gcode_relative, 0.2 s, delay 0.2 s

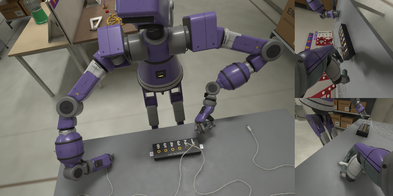R 329 -368 -2, -45 -7 -89, -15 99 0, 0, tips 18 35 106, 19 56 107, 7 44 70, -10 40 62. L 305 186 69, 64 24 -73, -35 94 0, 16, tips 17 -25 107, 17 -69 108, 6 -43 74, -10 -40 66. Base. Camera 736 -30 941, -64 -6 -77, 9 98 -15

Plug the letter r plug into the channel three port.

T1 G91 G1 X0.0 Y0.3 Z8.7 A0.0 B0.0 C0.0 S0.6
T1 M100 (thumb) 0.9 -2.0 0.2
T1 M100 (index) 0.0 0.9 0.1
T1 M100 (middle) 0.0 0.0 -1.0
T1 M100 (ring) 0.0 0.2 -1.5
T2 G91 G1 X0.0 Y20.8 Z0.6 A-1.8 B5.5 C-0.9 S16.3
